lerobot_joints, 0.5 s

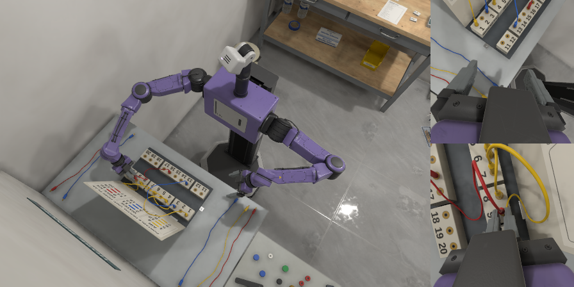R joints 89 45 76 61 -27 -82 -60, 621 -263 922, 2 54 -84, 100 -3 0, 12. L joints 137 93 55 138 -52 -73 3, 402 205 1082, 31 -55 -78, -88 -48 -1, 94. Torso joints 772. Base. Camera 830 405 2477, -36 -25 -90, -59 81 1
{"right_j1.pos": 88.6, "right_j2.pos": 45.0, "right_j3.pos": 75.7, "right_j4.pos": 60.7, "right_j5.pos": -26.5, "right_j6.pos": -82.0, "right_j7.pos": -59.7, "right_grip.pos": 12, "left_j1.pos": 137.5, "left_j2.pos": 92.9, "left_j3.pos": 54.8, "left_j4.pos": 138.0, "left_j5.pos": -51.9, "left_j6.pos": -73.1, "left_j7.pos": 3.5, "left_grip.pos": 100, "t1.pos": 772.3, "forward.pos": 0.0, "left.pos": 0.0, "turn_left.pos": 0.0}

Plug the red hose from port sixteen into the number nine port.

{"right_j1.pos": 87.6, "right_j2.pos": 44.3, "right_j3.pos": 75.5, "right_j4.pos": 59.5, "right_j5.pos": -26.5, "right_j6.pos": -81.4, "right_j7.pos": -60.8, "right_grip.pos": 0, "left_j1.pos": 137.5, "left_j2.pos": 92.7, "left_j3.pos": 54.8, "left_j4.pos": 137.9, "left_j5.pos": -52.0, "left_j6.pos": -72.9, "left_j7.pos": 3.4, "left_grip.pos": 100, "t1.pos": 772.6, "forward.pos": 0.0, "left.pos": 0.0, "turn_left.pos": 0.0}
